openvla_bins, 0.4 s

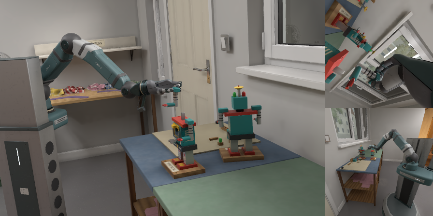R 48 -75 1462, 42 11 -90, 88 -31 37, 14, tips 15 31 124, 25 62 126, 6 59 125. Base. Camera 557, -8 -97 -22

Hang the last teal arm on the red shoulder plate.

128 144 134 130 128 126 0 128 128 128 128 128 128 128 128 128 128 128 128
